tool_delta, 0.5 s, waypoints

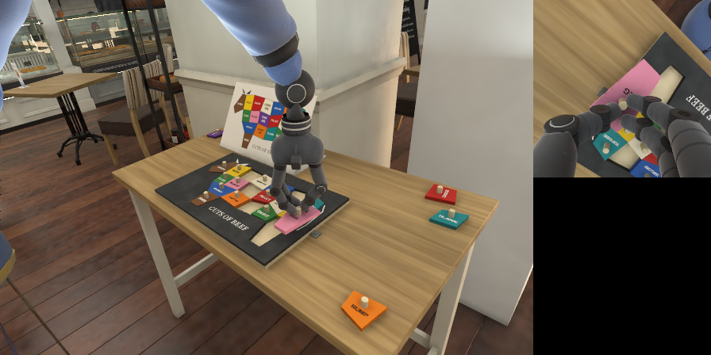R 32 436 633, -2 100 -2, -99 -2 16, 2, tips 0 -13 177, 15 14 179, -15 8 177. Base. Camera 529, -5 49 87, 100 10 0

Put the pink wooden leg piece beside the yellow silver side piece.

R495566519499501494498t500504498i500494498m500501500 B500500500
